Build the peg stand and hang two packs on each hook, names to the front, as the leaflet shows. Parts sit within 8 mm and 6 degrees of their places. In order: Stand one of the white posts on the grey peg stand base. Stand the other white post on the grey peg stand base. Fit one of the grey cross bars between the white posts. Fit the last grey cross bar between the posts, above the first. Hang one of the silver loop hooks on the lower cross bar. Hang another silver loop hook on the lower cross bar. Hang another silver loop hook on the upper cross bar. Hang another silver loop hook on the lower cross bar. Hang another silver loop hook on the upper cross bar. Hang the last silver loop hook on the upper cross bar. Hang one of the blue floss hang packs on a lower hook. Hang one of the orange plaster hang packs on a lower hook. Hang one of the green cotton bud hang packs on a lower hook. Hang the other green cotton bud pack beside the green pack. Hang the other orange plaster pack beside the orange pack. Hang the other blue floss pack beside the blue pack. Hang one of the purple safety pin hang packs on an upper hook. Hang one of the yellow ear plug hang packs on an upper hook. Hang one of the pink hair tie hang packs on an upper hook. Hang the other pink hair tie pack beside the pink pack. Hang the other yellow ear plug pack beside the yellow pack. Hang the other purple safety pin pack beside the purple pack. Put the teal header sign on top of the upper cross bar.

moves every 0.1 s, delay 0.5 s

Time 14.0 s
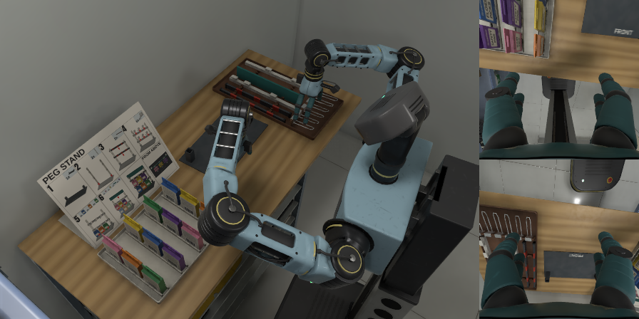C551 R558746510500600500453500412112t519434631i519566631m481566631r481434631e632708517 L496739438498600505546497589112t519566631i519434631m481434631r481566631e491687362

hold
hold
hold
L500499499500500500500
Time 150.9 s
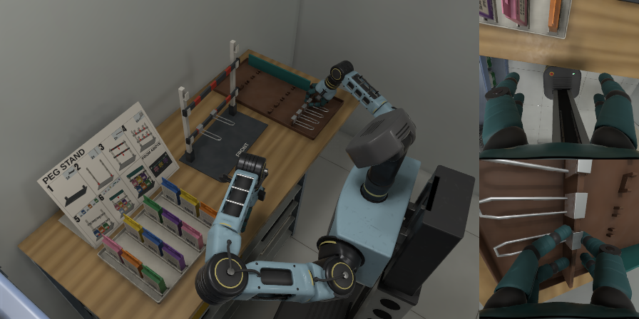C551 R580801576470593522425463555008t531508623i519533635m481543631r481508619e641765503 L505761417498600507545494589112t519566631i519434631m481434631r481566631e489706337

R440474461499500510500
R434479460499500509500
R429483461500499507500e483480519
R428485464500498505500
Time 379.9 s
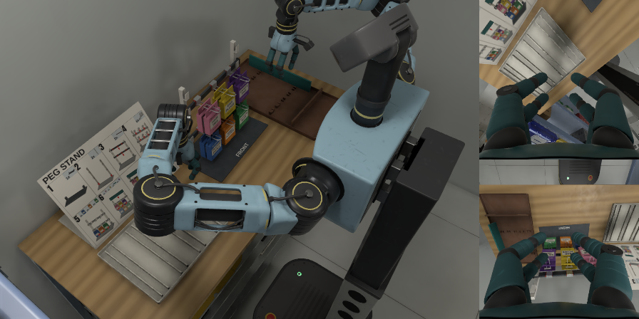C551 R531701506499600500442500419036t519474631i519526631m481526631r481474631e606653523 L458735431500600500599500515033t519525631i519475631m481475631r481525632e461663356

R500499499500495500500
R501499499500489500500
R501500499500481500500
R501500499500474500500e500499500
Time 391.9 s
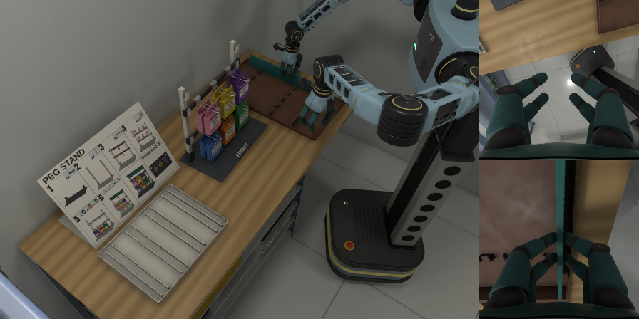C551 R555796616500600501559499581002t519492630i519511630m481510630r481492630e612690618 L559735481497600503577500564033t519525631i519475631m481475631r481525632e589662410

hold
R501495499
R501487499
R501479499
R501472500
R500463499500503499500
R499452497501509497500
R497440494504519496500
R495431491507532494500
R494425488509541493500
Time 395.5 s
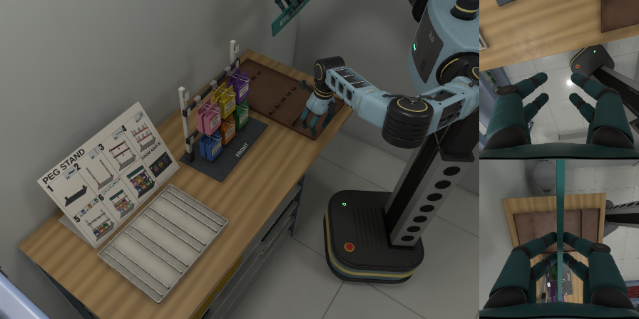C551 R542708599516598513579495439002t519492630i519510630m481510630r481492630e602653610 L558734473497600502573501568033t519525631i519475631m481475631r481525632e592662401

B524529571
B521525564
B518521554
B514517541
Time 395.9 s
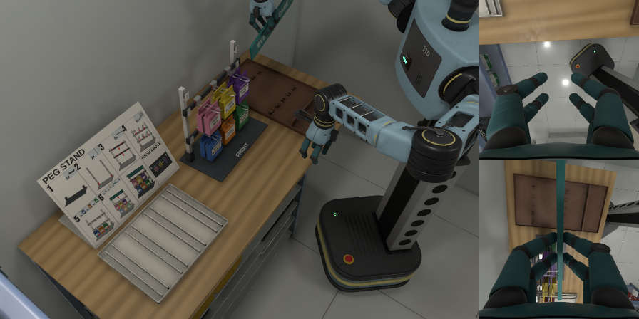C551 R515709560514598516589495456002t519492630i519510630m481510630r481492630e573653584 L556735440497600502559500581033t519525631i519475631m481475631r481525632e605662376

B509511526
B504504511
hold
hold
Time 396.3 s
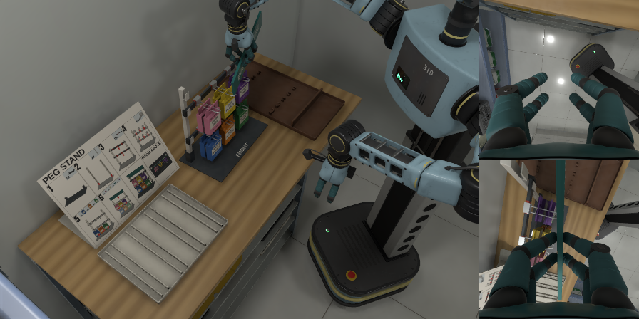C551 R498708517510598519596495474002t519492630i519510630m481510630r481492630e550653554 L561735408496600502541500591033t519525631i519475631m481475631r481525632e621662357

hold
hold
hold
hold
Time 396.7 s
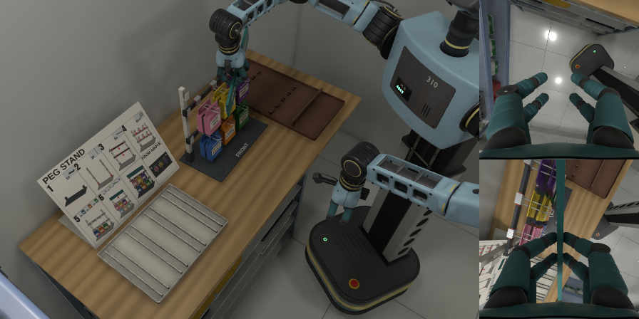C551 R495708503509598520598495481002t519492630i519510630m481510630r481492630e546653546 L565735398496600502535500594033t519525631i519475631m481475631r481525632e626662352

hold
hold
hold
hold
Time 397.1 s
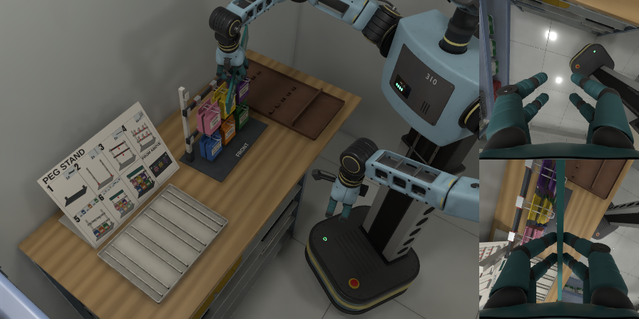C551 R494708505509598519598495481002t519492630i519510630m481510630r481492630e545653546 L564735399496600501536500593033t519525631i519475631m481475631r481525632e626662352

hold
hold
R496488503498508503500
R487479508495517506500
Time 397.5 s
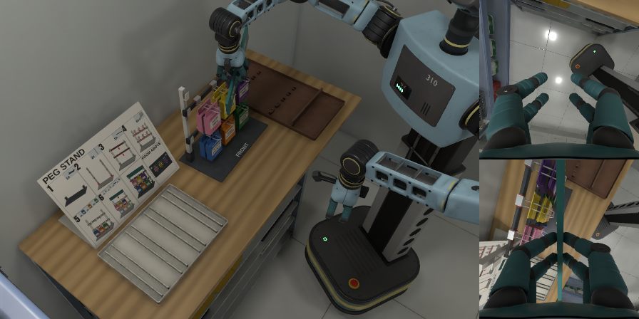C551 R494708504509598519598495481002t519492630i519510630m481510630r481492630e545653546 L565735399496600501536500593033t519525631i519475631m481475631r481525632e626662352

R471477520491525509500t500510496i500480490r500518491
R458484531487528510500
R457496534488523508500
R463504530491516506500
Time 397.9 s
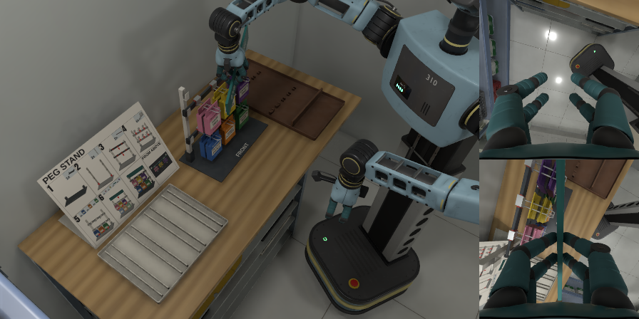C551 R494708504509598519598495480002t519492630i519510630m481510630r481492630e546653546 L564735399496600501536500593033t519525631i519475631m481475631r481525632e626662352

R477506520495508504500
hold
hold
hold
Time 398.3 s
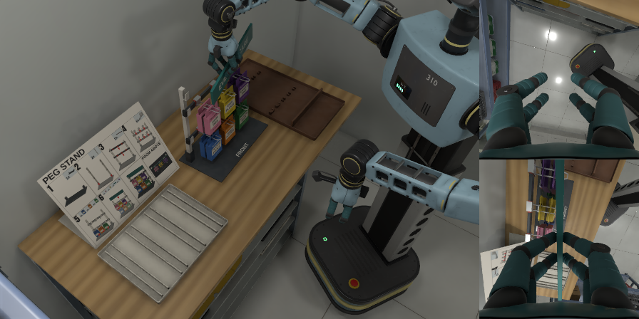C551 R486702509505599509591499459002t519492631i519510630m481510630r481492630e546652548 L565735399496600501536500593033t519525631i519475631m481475631r481525632e626662352

hold
hold
hold
R492502502501500499500e493498486
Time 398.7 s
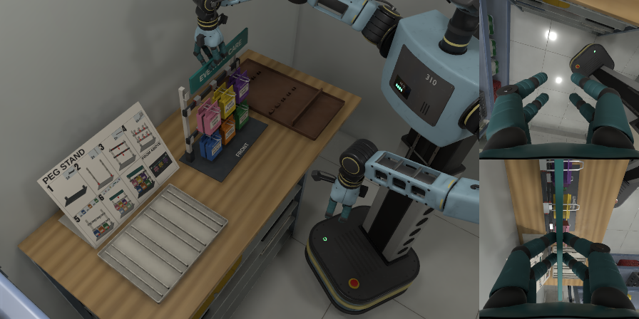C551 R476704516501600500584499446002t519491631i519510630m481510630r481492630e546655549 L564735399496600501536500593033t519525631i519475631m481475631r481525632e626662352

R484504505501500498500
R480505507501500497500
R483505507
R489505505
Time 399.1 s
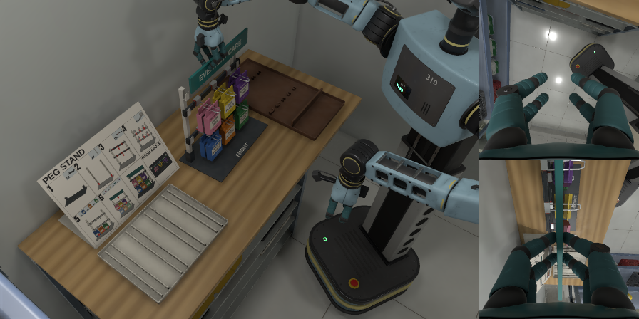C551 R476704516500600500584500446002t519491631i519510630m481510630r481492630e546655549 L564735399496600501536500593033t519525631i519475631m481475631r481525632e626662352

R494506504
R499509503
R501512501
R502516500
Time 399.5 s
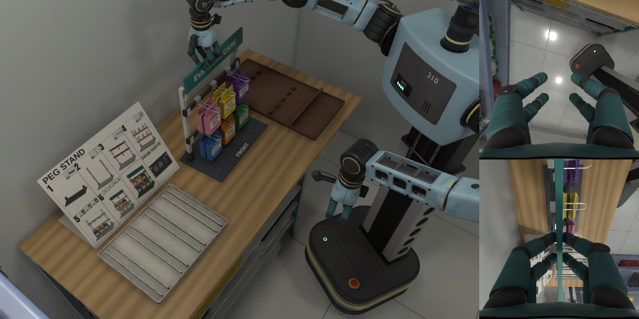C551 R470706518503600501584497446002t519491631i519510630m481510630r481492630e542656541 L564735399496600501536500593033t519525631i519475631m481475631r481525632e625661352

R502518499
R502514500
hold
hold
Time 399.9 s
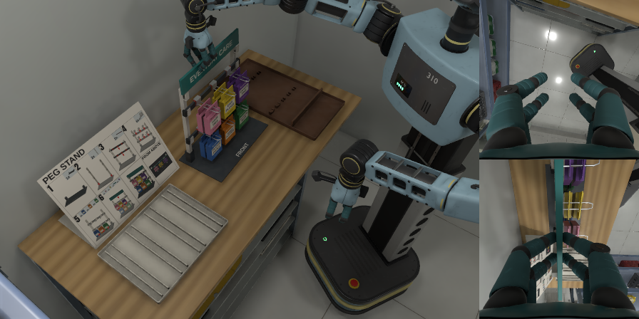C551 R468709519503600501584498447002t519491631i519510630m481510630r481492630e541658539 L565735399496600501536500593033t519525631i519475631m481475631r481525632e625661352

hold
R502500500t500506498i500490496m500491497r500509496
Rt500501500i500501500m500499500r500501500
Rt500498500i500502500m500502500r500498500
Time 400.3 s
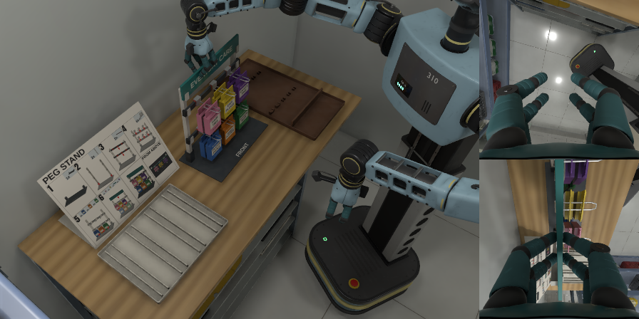C551 R468714519503600501584498447002t519491631i519510630m481510630r481492630e541659539 L564735399496600501536500593033t519525631i519475631m481475631r481525632e625661352

Rt500496500i500504500m500504500r500496500
Rt500490500i500508500m500508500r500491500
R502500500t500491500i500508500m500508500r500491500
Rt500494500i500504500m500505500
Rm500501500r500497500
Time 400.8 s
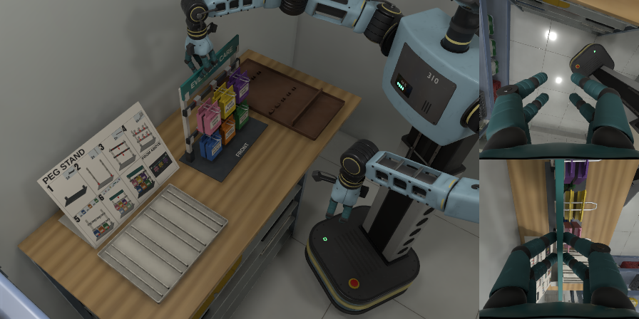C551 R468714519503600501584498447005t519491631i519512631m481511631r481491631e541659540 L564735399496600501536500593033t519525631i519475631m481475631r481525632e625661352

hold
hold
R502494500
R502485500
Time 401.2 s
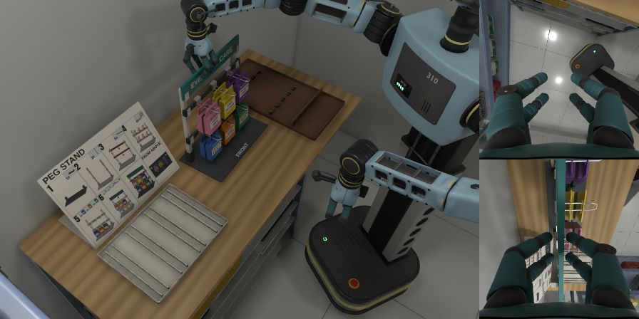C551 R468714519503600501584498447022t519481631i519519631m481519631r481482631e541659540 L564735399496600501536500593033t519525631i519475631m481475631r481525632e625661352

R506476499
R513469498
R526467496501500501500
R543468492502501501500
R551473482
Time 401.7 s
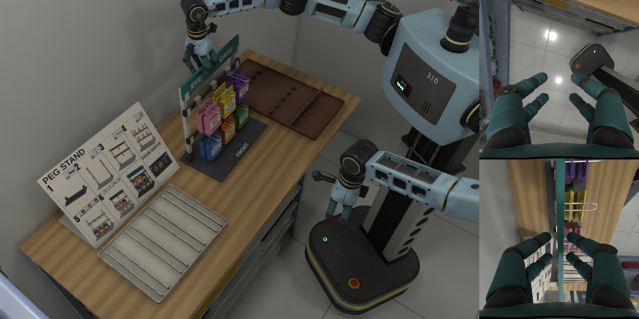C551 R468713519503600501584498447022t519481631i519519631m481519631r481481631e541659540 L564735399496600501536500593033t519525631i519475631m481475631r481525632e625661352

R550480469500500500500
R541486462
R532491465498499498500
R522494475
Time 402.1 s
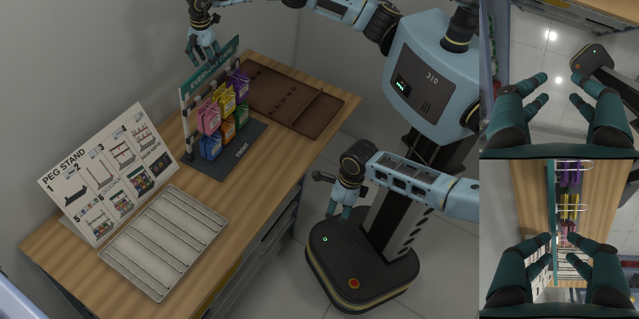C551 R474702518502600502584500446022t519481631i519519631m481519631r481481631e545654547 L564735399496600501536500593033t519525631i519475631m481475631r481525632e625661352

R513496486e500495497
R507498495499500498500
hold
hold
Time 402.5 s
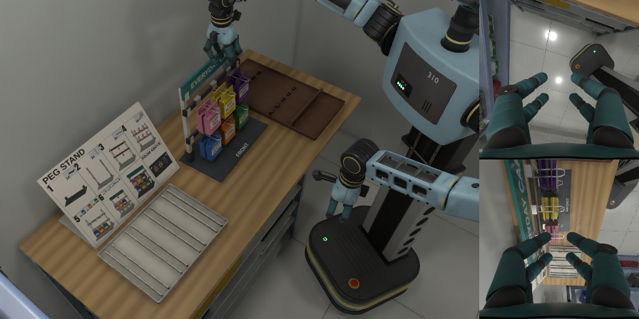C551 R487697509500600502584501446022t519481631i519519631m481519631r481481631e548652553 L565735399496600501536500593033t519525631i519475631m481475631r481525632e625661352

hold
hold
hold
hold
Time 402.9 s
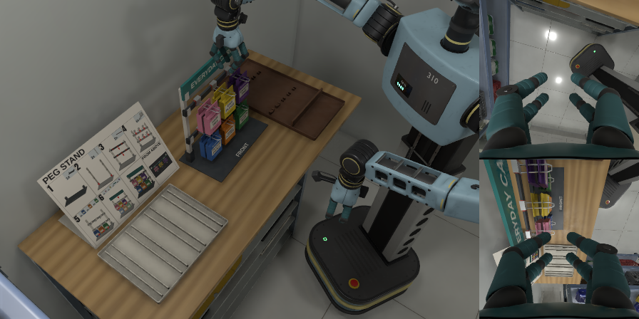C551 R492696505503600501584498446022t519481631i519519631m481519631r481481631e549650553 L564735399496600501536500593033t519525631i519475631m481475631r481525632e625661352

hold
hold
hold
hold
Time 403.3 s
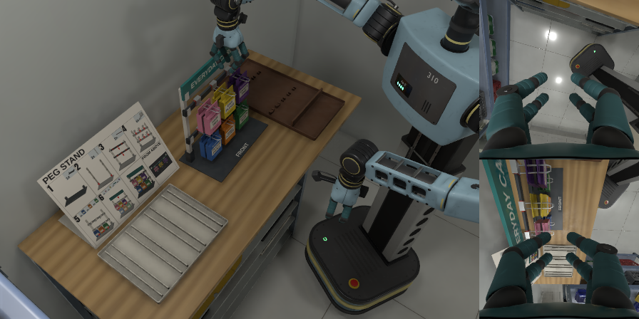C551 R492696504503600501584498446022t519481631i519519631m481519631r481481631e549650553 L564735399496600501536500593033t519525631i519475631m481475631r481525632e625661352

hold
hold
hold
hold
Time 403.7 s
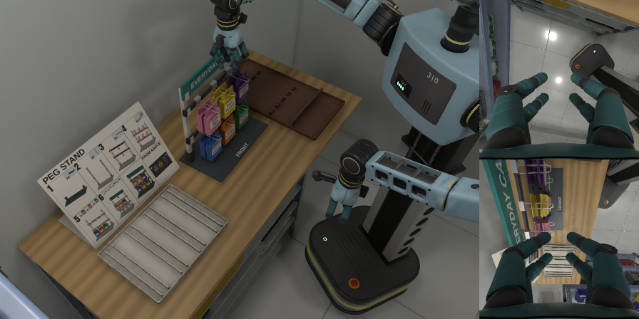C551 R492696505503600501584498446022t519481631i519519631m481519631r481481631e549650553 L564735399496600501536500593033t519525631i519475631m481475631r481525632e625661352

hold
hold
hold
hold
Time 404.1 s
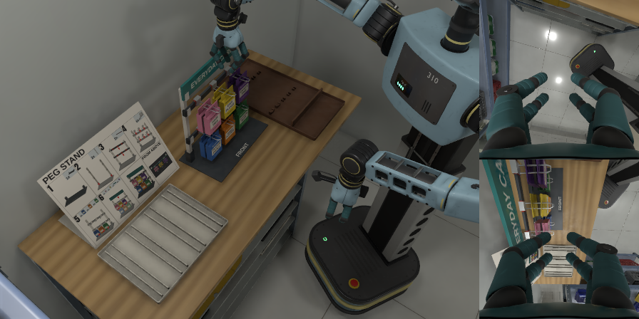C551 R492696505503600501584498446022t519481631i519519631m481519631r481481631e549650553 L564735399496600501536500593033t519525631i519475631m481475631r481525632e625661352

done
